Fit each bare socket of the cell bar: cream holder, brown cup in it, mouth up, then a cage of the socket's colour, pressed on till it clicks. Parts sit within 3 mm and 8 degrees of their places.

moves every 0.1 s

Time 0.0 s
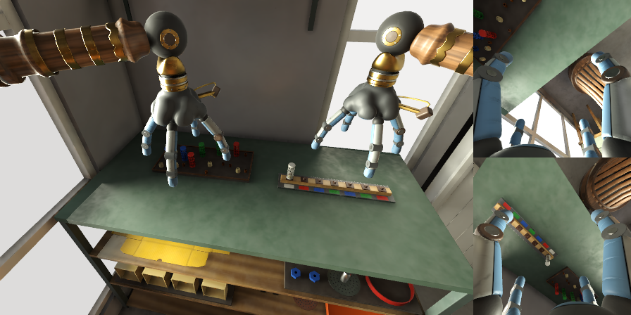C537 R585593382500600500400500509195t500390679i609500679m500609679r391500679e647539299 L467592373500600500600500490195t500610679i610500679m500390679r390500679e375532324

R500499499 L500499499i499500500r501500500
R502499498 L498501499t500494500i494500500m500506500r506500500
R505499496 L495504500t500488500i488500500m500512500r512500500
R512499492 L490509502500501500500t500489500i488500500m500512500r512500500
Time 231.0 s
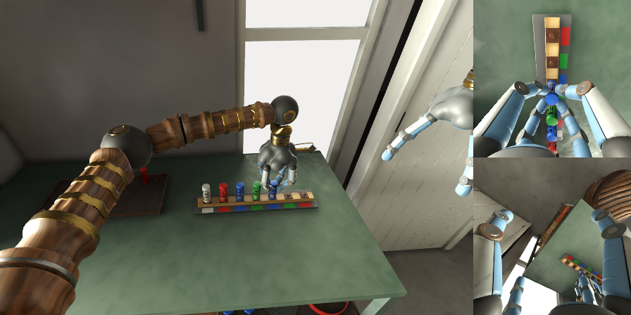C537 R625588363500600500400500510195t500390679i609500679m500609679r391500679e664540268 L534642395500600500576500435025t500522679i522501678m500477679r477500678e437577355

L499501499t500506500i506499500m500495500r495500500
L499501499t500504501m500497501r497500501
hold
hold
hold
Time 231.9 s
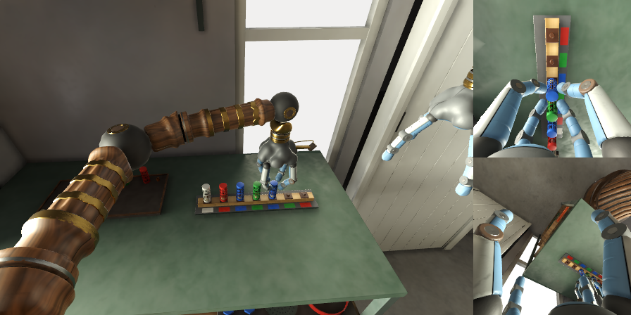C537 R625588363500600500400500510195t500390679i609500679m500609679r391500679e664540268 L534639395500600500576500435035t500527679i527500678m500473679r473500679e436575355

L475475497500499500500e480485499
L462479496
L451486496500498500500
L446493496499497500500e455501492
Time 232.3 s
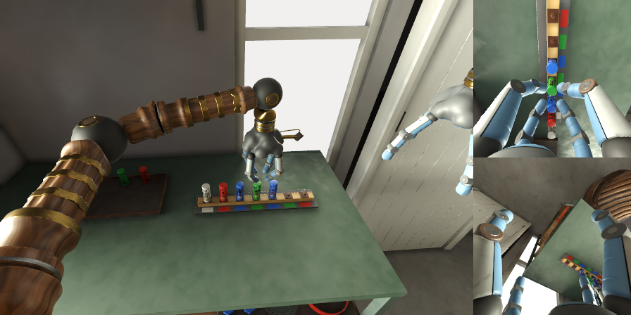C537 R625588363500600500400500510195t500390679i609500679m500609679r391500679e663540268 L519629394501600501577500436035t500527679i527500678m500473679r473500679e422570354

L444499496499497500500e455502489
L444501496499497500500e455504487
L444503495e454505484
L444503495500498501500
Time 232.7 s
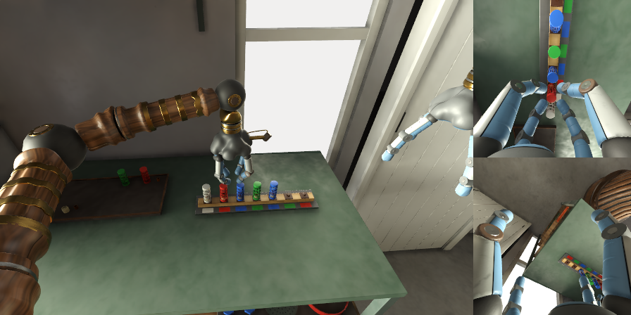C537 R625588363500600500400500510195t500390679i609500679m500609679r391500679e664540268 L495630392501600501579499439035t500527679i527500678m500473679r473500679e400572347

L444502495500497501500
L444502495499497500500e460505479
L444504496499497500500e461504477
L444503496499497500500e463504475
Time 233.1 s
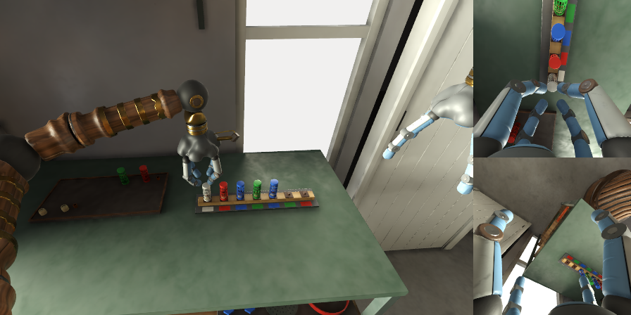C537 R626587363500600500400500510195t500390679i609500679m500609679r391500679e664539268 L471630391501600501582500443035t500527679i527500678m500473679r473500679e381573337

L444502495e465505474
L444503495500498501500e467505473
L445505495500497501500e470505473
L445503496500497500500e469502470
